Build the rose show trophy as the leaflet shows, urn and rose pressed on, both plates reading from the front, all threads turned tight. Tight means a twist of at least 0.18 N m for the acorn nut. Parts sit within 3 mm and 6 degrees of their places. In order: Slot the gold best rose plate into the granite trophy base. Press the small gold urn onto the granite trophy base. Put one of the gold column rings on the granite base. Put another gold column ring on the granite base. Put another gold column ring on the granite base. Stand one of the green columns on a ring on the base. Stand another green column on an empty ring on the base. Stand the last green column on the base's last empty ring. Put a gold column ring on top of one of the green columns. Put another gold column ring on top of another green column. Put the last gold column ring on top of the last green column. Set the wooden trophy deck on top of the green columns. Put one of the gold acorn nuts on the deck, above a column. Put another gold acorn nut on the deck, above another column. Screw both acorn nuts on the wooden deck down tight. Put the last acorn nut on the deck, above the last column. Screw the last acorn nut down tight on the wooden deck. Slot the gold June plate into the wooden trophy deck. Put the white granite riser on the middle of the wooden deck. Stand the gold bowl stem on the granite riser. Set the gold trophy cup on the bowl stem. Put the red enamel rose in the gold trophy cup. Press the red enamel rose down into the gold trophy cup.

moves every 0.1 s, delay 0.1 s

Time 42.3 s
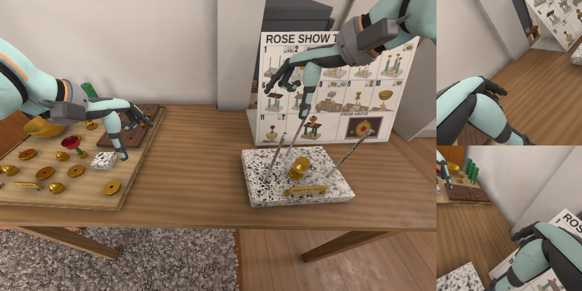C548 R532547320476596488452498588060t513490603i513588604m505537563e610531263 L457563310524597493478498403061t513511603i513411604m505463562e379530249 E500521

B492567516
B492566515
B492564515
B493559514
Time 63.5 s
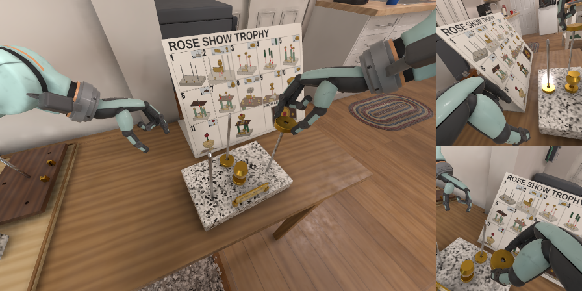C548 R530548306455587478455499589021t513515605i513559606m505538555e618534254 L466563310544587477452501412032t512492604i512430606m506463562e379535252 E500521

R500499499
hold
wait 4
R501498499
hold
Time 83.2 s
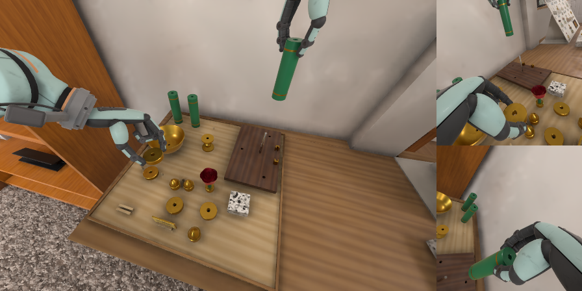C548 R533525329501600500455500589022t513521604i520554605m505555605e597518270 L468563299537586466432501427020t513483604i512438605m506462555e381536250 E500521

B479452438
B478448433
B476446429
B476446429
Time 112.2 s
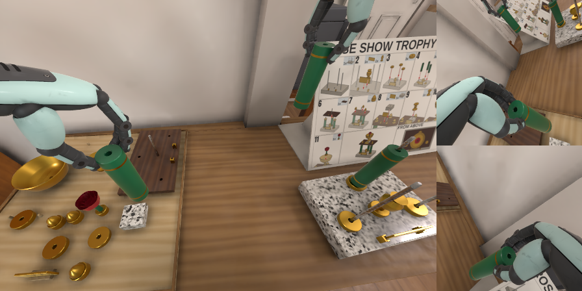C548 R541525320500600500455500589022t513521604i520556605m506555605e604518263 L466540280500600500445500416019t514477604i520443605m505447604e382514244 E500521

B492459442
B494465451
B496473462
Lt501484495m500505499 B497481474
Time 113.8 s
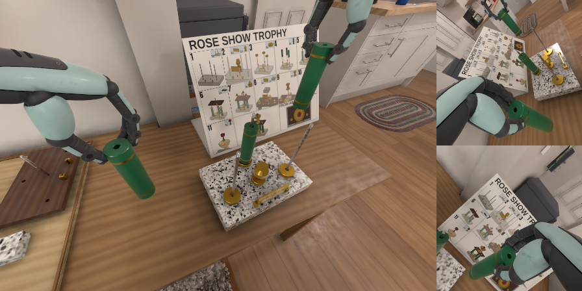C548 R541525320500600500455500589022t513521604i520556605m505555605e605518264 L470537281500600500445500416019t514477604i520443605m506447605e386512249 E500521

L518486502
L505495499
hold
hold
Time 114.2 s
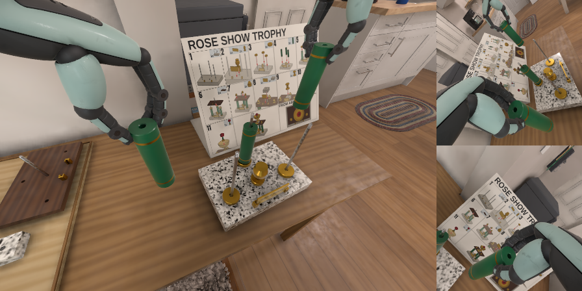C548 R541525320500600500455500589022t513521604i520556605m505555605e604518264 L478531283500600500445500416019t514477604i520443605m506447605e393507255 E500521

B499499499
B495491498
B489478497
B483466495
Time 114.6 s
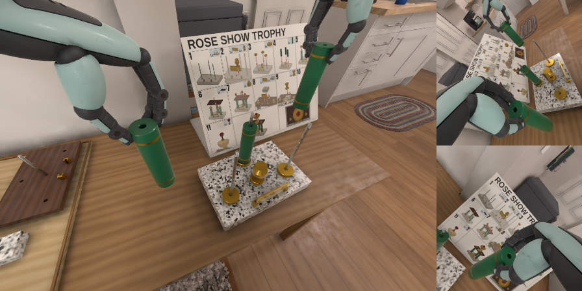C548 R541525320501600500455501589022t513521604i520556605m505555605e606518263 L478532283501600500445500416019t514477604i520443605m506447605e395507254 E500521

B480461494
Lt500485495 B482465494
B487476496
B494490498
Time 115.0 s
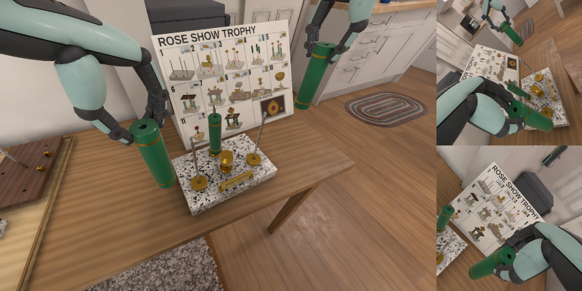C548 R541525320499600500455499589022t513521604i520556605m505555605e603518264 L478531283499600501445500417019t513477604i520443605m506447605e392507255 E500521

hold
hold
hold
hold
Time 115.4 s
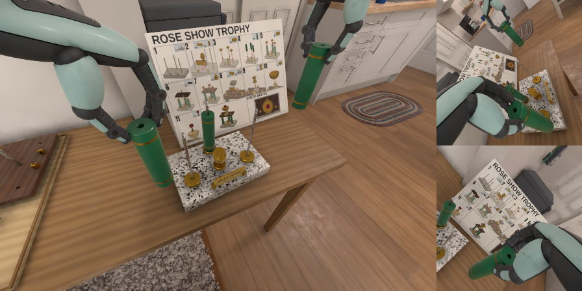C548 R541525321501600500455501589022t513521604i520556605m505555605e605518264 L478532283501600500445500416019t512477604i520443605m506447605e394507254 E500521

Lt503485496m499506498
hold
hold
hold
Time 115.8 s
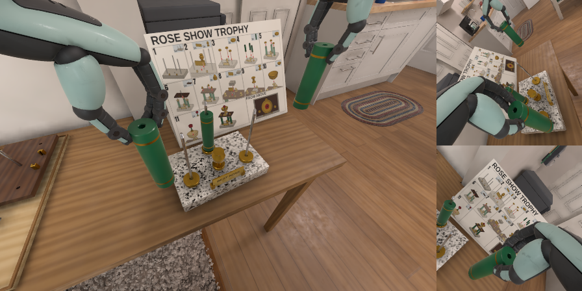C548 R541525320500600500455500589022t513521604i520556605m505555605e604518264 L478531283500600500445500416019t513478604i520443605m505448605e393507255 E500521

hold
Rt500516496i499491497 L502491504
L504483511
L507475518
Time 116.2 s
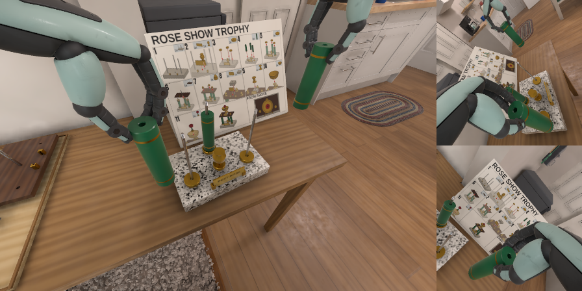C548 R541525320500600500455500589022t513521604i520556605m505555605e604518264 L478530284500600500445500416019t514478604i520443605m505448605e394507255 E500521

L509470522500499499500
L509471524
L509477524
L506494516
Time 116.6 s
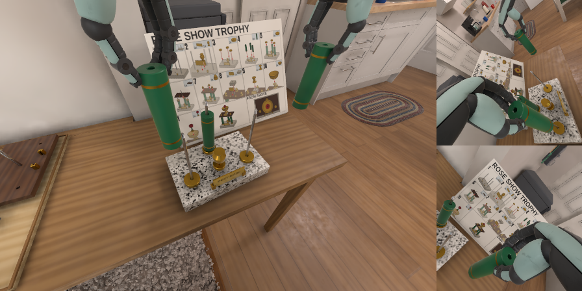C548 R541525320500600500455500589022t512521604i521555605m505555605e604518264 L482519293501600499446500416019t514478604i520443605m505448605e401503259 E500521

L502510506t501484496m500504498
L500509501
L499502498
hold
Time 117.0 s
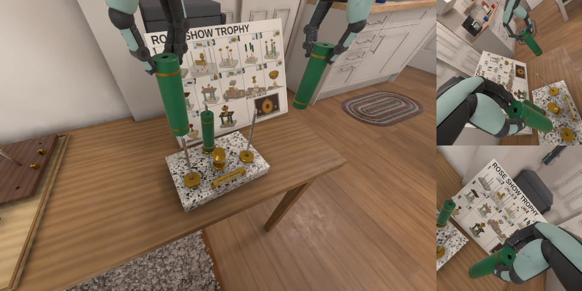C548 R541525320500600500455500589022t512521604i521555605m505555605e604518263 L484520298501600500446500416019t513478604i520443605m505448605e404504261 E500521

hold
L500499499
L500500500499500499500
Rt503516496 L500501500
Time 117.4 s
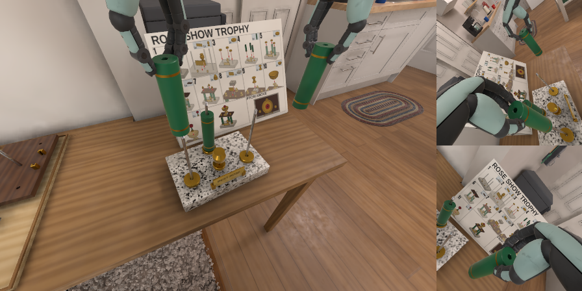C548 R541525320500600500455500589022t512521604i521555605m505555605e604518264 L483520298501600500446500416019t513478604i520443605m505448605e403504261 E500521

L499502499499500499500
L499503499
L500503499
L500503499
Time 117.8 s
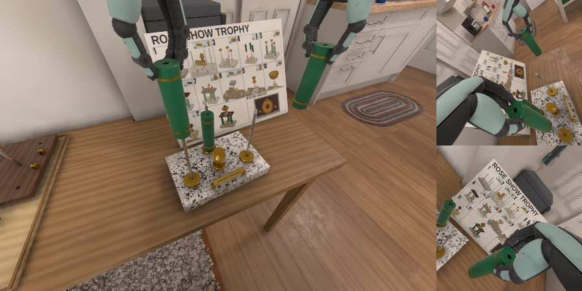C548 R541525320500600500455500589022t513521605i521555605m505555605e604518264 L483521298502600498446500416019t513478604i520443605m505448605e403505262 E500521

L500503498
L500502498
hold
L500499499
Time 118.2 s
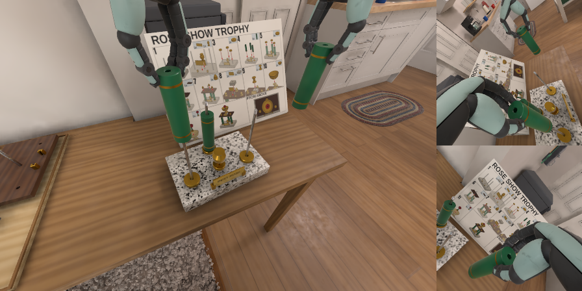C548 R541525320500600500455500589022t513521605i521555605m505555605e604518263 L484523298502600498446500416019t513478604i520443605m505448605e402506262 E500521

hold
hold
L499506499
L499513499
Rt501516496m501494498 L500518499
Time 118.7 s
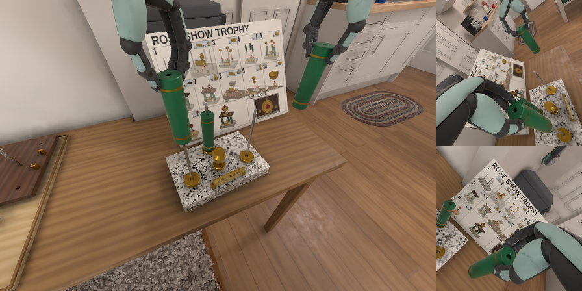C548 R541525320500600500455500589022t513521605i521555605m505555605e604518264 L483526298502600498446500416019t513478604i520443605m505448605e402507262 E500521

L500519499
L500525499
L499530499
L499532498
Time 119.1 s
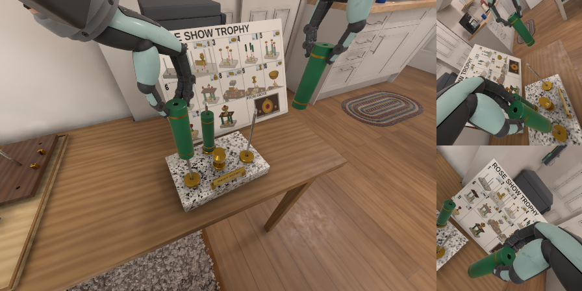C548 R541525320500600500455500589022t513521605i521555605m506555605e604518264 L484537298502600498446500416019t513478604i520443605m505448605e400511263 E500521

L500532499
L500531499
L500528499
L500520499
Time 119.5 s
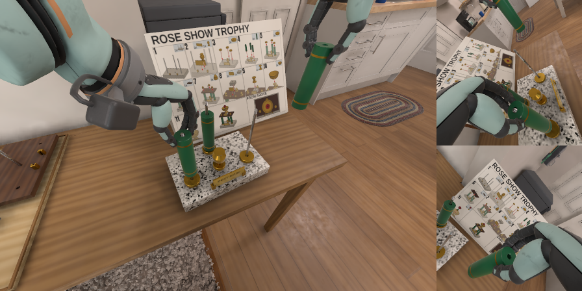C548 R541525320500600500455500589022t513521605i521555605m506555605e604518263 L483551298502600498446500416019t513478604i520443605m505448605e397518265 E500521

L500513498
L500506498
hold
hold
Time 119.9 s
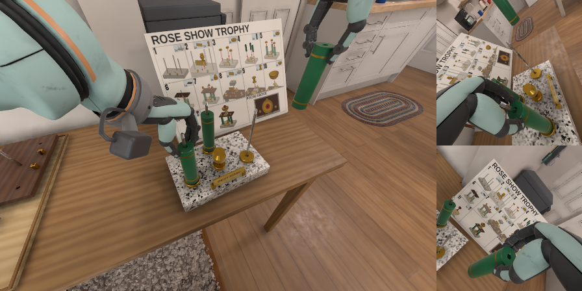C548 R541525320500600500455500589022t513521605i521555605m506555605e604518263 L484557298502600498446500416019t513478604i520443605m505448605e397521266 E500521

R487495496 Lt500492498i499505499m500502499
R472491492500500501500 Lt500499500i500501500m500501500
R459488489 L499498499t500501500i500499500m500499500
R454488488501499501500 L499496499t500501500i500498500m500498500
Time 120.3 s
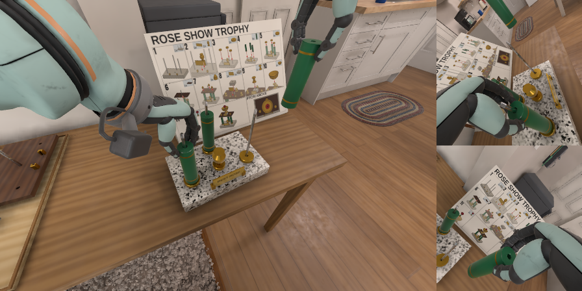C548 R533523318499600500455500589022t513521605i521555605m506555605e601516265 L484557298502600498446500416021t513479605i520443605m505447605e396521266 E500521

R462494490501499502500 L499485499t500502500i500498500m500497500
R475501493 L499473499t500502500i500497500m500497500
R489502495 L494475499500502501500t500508500i500492500m500490500
R497500497 L485487500501504501500i500493500m500490500
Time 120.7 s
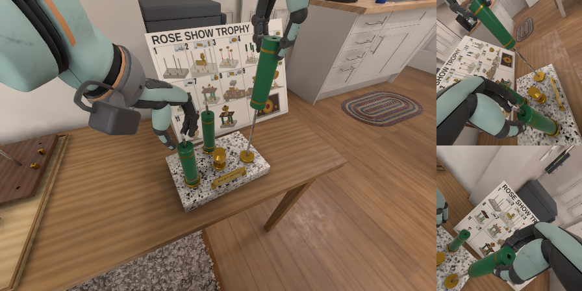C548 R518522315498600500454499589022t513521605i521555605m506555605e592512270 L483550298502600498445500416027t513481605i520440605m505444605e397518265 E500521

R500499499 L476511502501506500500i500496500m500492500
L470531503501508500500t500502500
L473533502501508500500m500498500
L480525501501506500500
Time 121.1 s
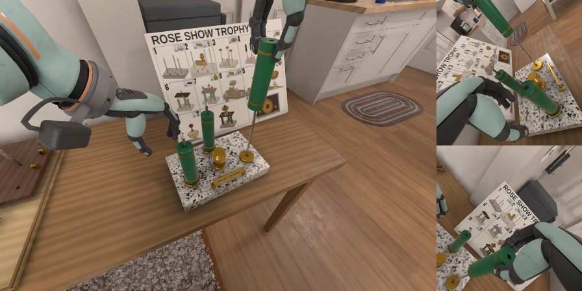C548 R518522315498600500454499589022t513521605i521555605m506555605e592512270 L472557300502600499437501422040t512488605i520434606m505435605e388524259 E500521

L490513499
hold
hold
hold
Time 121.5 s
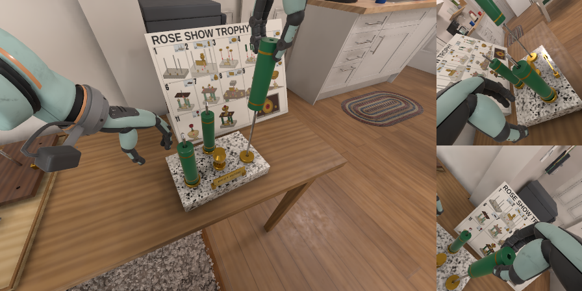C548 R518522315498600500454499589022t513521605i521555605m506555605e592512270 L468562300502600500434501425041t512488605i520434606m505434605e383528255 E500521

hold
L500498499
hold
hold
R501499499
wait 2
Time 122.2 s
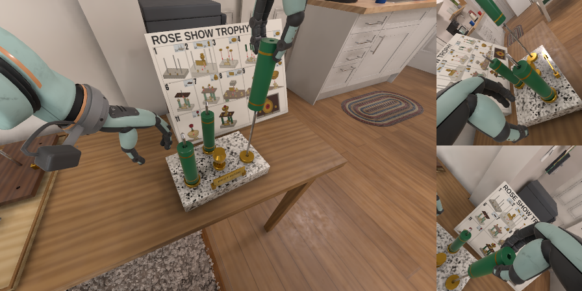C548 R518522315498600500454499589022t513521605i521555605m506555605e592512270 L468562300502600500434501425041t512488605i520434606m505434605e383528255 E500521

hold
R500498499500500498500
R499498499501500497500
R500498498501500498500
hold
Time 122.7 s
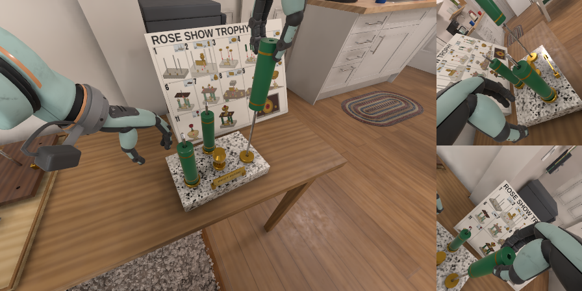C548 R518522315500600501454499589022t513521605i521555605m506555605e591512270 L468562300502600500434501425041t512488605i520434606m505434605e383528255 E500521

hold
R500498499
R500499499
R500501499t502517495
R500503499
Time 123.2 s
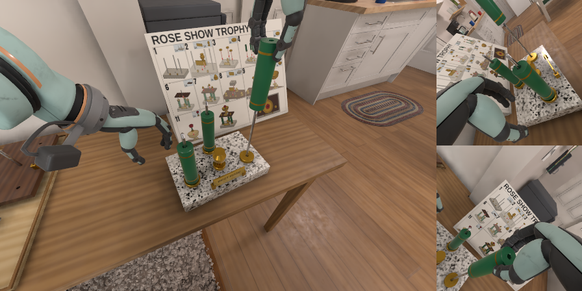C548 R518522315501600501454499589022t513521605i521555605m506555605e591512270 L468562300502600500434501425041t512488605i520434606m505434605e383528255 E500521

R500504499
R501504499
R501504499
R500503499
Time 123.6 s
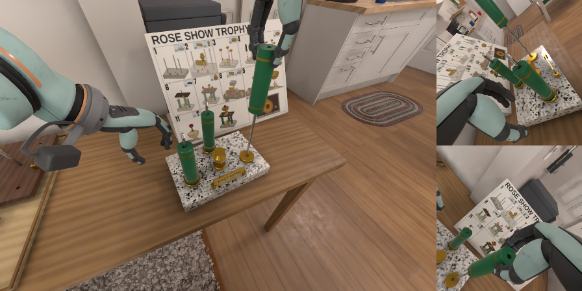C548 R518524315501600501454499589022t514521604i521555605m506555605e591513270 L468562300502600500434501425041t512488605i520434606m505434605e383528255 E500521

R500501498
hold
hold
hold
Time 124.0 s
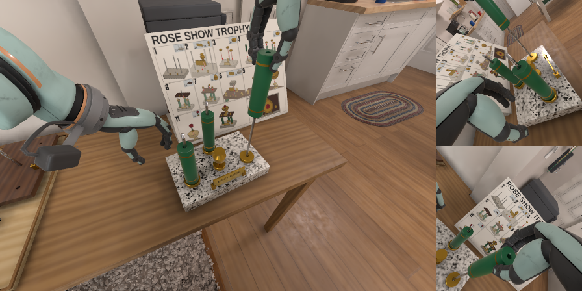C548 R518526315501600501454499589022t514521604i521555605m506555605e592513270 L468562300502600500434501425041t512488605i520434606m505434605e383528255 E500521

R501506499
R501513499
R501517500
R500518500
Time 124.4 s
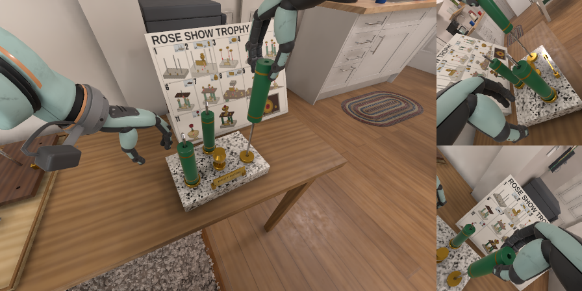C548 R518530315501600501454499589022t514521604i521556605m506555605e593515271 L468562300502600500434501425041t512488605i520434606m505434605e383528255 E500521

R500524499
R500530498499500500500
R501533499
R501533499
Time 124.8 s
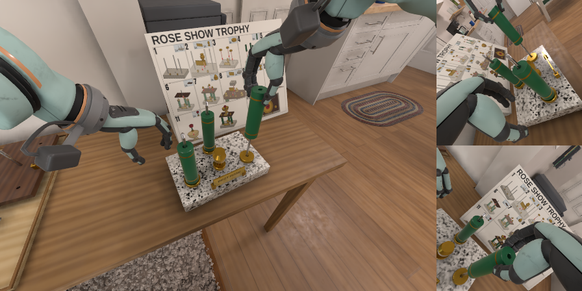C548 R518543315501600500454500589022t514521604i521556605m506555606e595521272 L468562300502600500434501425041t512488605i520434606m505434605e383528255 E500521

R500531499
R500528499
R500521499
R500513499
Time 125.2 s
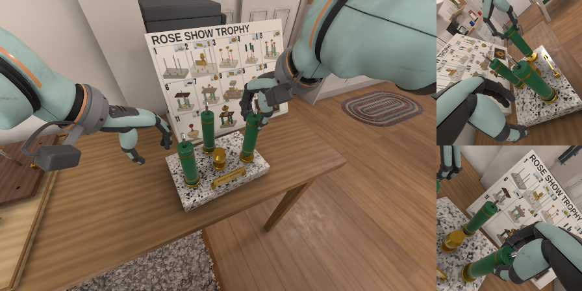C548 R518556315501600500454500589022t514521604i521556605m506555605e598528272 L468562300502600500434501425041t512488605i520434606m505434605e383528255 E500521

R500506499
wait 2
R501499499t501512497i498493498m499495498
Rt500504499i499498499m500498499
Rt500499500i500501500m500501500
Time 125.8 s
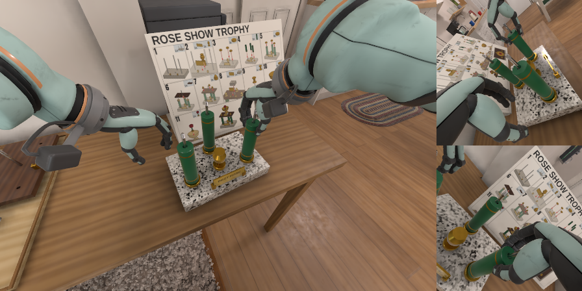C548 R518559315501600500454500589022t514521604i521556605m506555605e599530273 L468562300502600500434501425041t512488605i520434606m505434605e383528255 E500521

R500496499t500499500
R500485499t500499500i500502500m500502500
R501472499t500498500i500502500m500503500
R503460498501498500500t500495500i500506500m500507500
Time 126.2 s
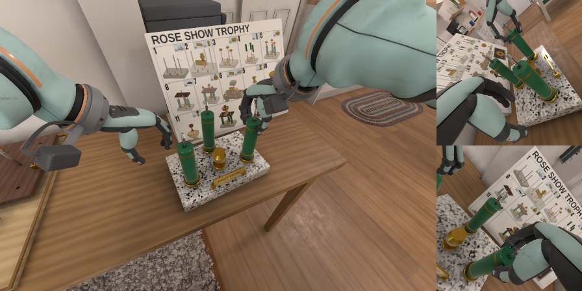C548 R518557315501600500454500589026t514519605i521557605m506557605e598529272 L468562300502600500434501425041t512488605i520434606m505434605e383528255 E500521

R508457495501495500500t500493500i500508500m500509500
R519470492500490500500t499495500
R529486490500485501500
R531494490500484501500
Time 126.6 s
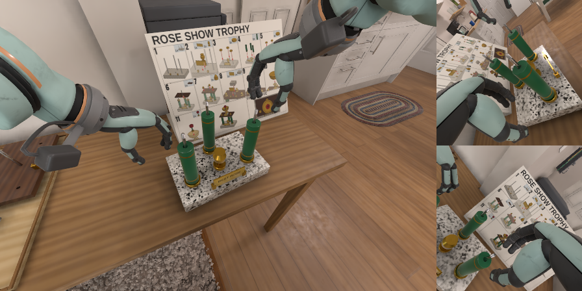C548 R523542313501600501447500585039t514513605i521565605m506565605e601523269 L468562300502600500434501425041t512488605i520434606m505434605e384528255 E500521

R527496491500486500500
R515497494500492500500
R504498497500497500500
Ri499500500
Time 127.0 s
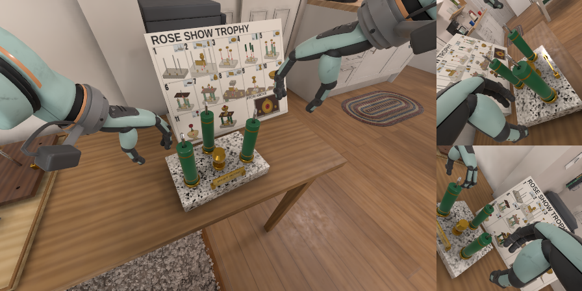C548 R533540310499600502431498573041t513512605i521566605m506566605e609527262 L468562300502600500434501425041t512488605i520434606m505434605e383528255 E500521

hold
B500501501
B500506507
B500517520
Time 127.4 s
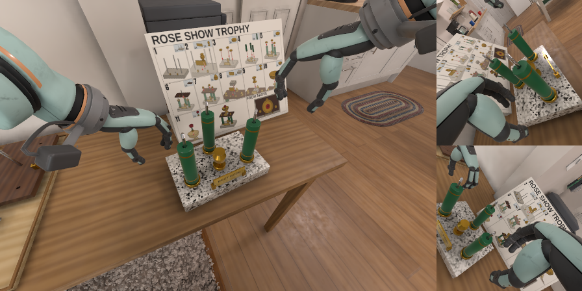C548 R533540310499600501431499572042t513512605i520566605m506566605e609527262 L468562300502600500434501425041t512488605i520434606m505434605e383528255 E500521

B501529534
B501540546
B500549556
B499556564
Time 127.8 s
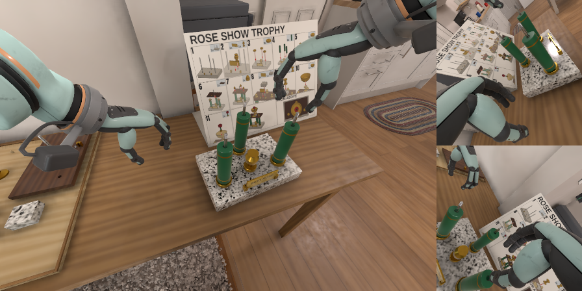C548 R532540310499600501431498572042t513512605i520566605m506566605e608526263 L467562300501600500434501425041t512488605i520434606m505434605e382528254 E500521

B499560569
B499562571
B499561571
B499557567
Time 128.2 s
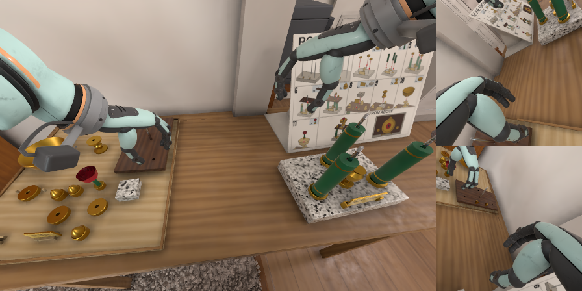C548 R533540310499600501431499572042t513512605i520566605m506566605e609526262 L468562300502600500434501425041t512488605i520434606m505434605e383528254 E500521

B499551560
B499543550
B500533538
B501521524
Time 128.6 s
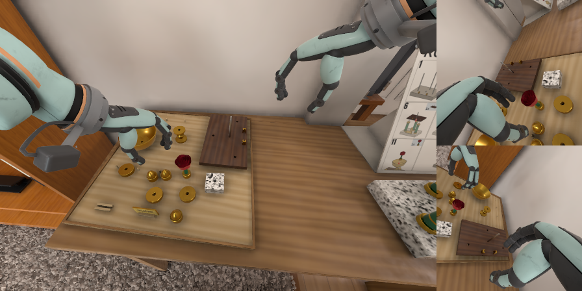C548 R533540310500600501431499572042t513512605i520566605m506566605e611526262 L468562300502600500434501425041t512488605i520434606m505434605e385528255 E500521

B500509510
hold
hold
hold
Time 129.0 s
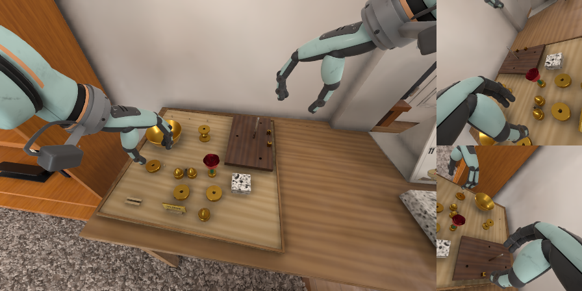C548 R534540310500600501431499572042t513512605i520566605m506566605e610527262 L468562300502600500434501425041t512488605i520434606m505434605e384528255 E500521

hold
hold
hold
hold
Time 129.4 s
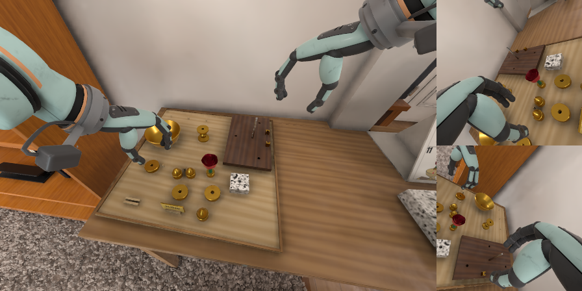C548 R533540310500600501431499572042t513512605i520566605m506566605e610527262 L468562300502600500434501425041t512488605i520434606m505434605e383528255 E500521

Rt500495500i500505500m500505500 L496505503500502500500t500504500i500495500m500496500
Rt500493500i500507500m500507500 L490512508501504500500t500507500i500492500m500493500
L484519513501505500500
L480524516501506500500
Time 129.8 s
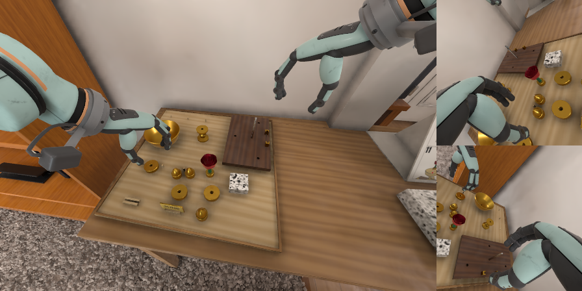C548 R533540310499600501431499572049t513509605i520570605m506570605e609527262 L466565302502600500432501427048t512491605i520430606m505430605e382530254 E500521

L480526517501507500500
L481526516501507500500
L487523511501505500500
L494518505
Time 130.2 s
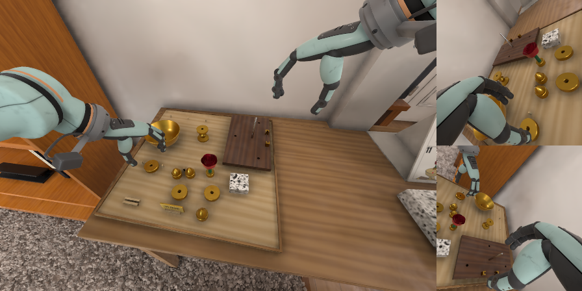C548 R533540310500600501431499572055t513505605i520573605m506573605e610527262 L457577310502600501425502434055t512494605i520426606m505427605e379536251 E500521

L498509501
hold
hold
hold
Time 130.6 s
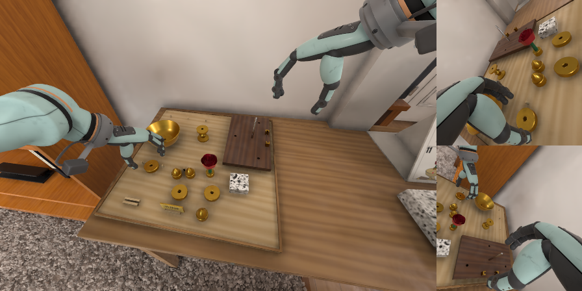C548 R533540310500600501431499572055t513505605i520573605m506573605e610527262 L455582311502600501423502436055t512494605i520426606m505427605e378538251 E500521

hold
hold
R499499499
hold
L500499499
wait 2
R495493497500499500500 L500505499t500498500i500502500m500503500
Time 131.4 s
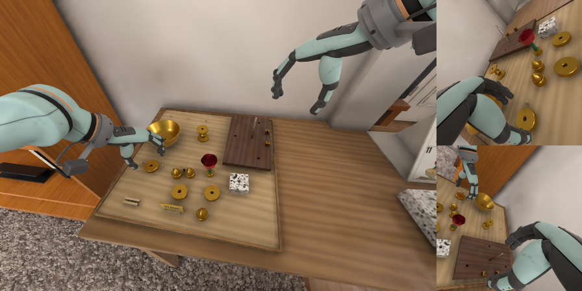C548 R533540310500600501431499572055t513505605i520573605m506573605e609527263 L455583311502600501424502436055t512494605i520426606m505427605e378538251 E500521

R487491495500498500500 L500512499t500496500i500504500m500505500
R476505492500497500500 L500515499i500504500
R467521489500495500500 L500514499t500496500i500504500m500505500
R463528488500495501500 L500508500500501500500t500497500i500505500m500505500
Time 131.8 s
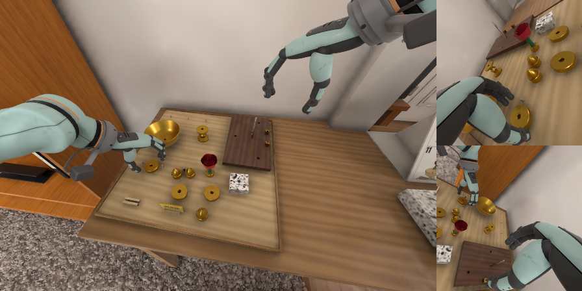C548 R527540308500600501429499570055t513505605i520573605m506573605e606526266 L455588311502600501424502436049t512492605i520429606m505431605e378540251 E500521

R463528487500495501500 Lt500496500m500505500
R463528487500494501500 Li500505500m500505500
R462528488501494501500 Li500505500m500505500
R463528488501495501500 Lt500495500i500506500m500505500
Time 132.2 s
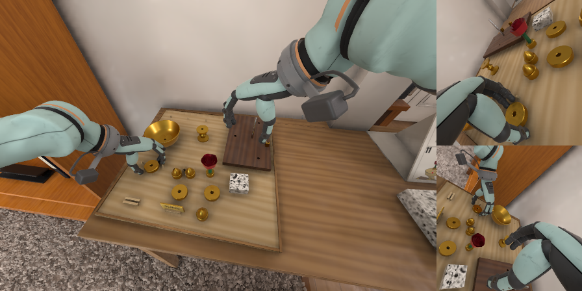C548 R510553303499600501423499564055t513505605i520573605m506573605e598531274 L455590312502600501423502436041t513490605i520434606m505437605e378541252 E500521

R463529487500495501500 L501500499501500500500i500506500m500505500
R463529487500494501500 Li500506500m500505500
R463528488500494500500 Lt500494500i500506500m500505500
R463528488500495501500 Li500506500m500505500
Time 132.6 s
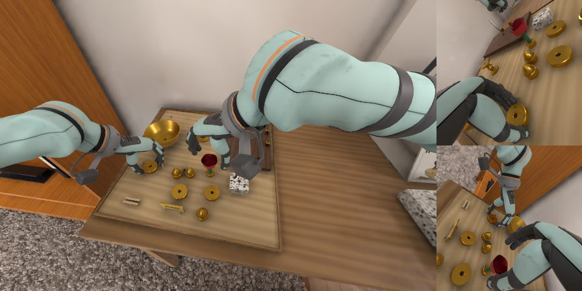C548 R493567298498600501418498557055t513505605i520573605m506573605e586538281 L455590312501600502423502436034t513489605i520442606m505443605e378541252 E500521

R465528489500495501500 Lt500498500i500502500m501500500
R476525492501496501500 Lt500492499i499503499m500502499
R486521495501498501500 Lt501487498i499504498m500504498
R495512497 Lt501483497i499506498m500506497
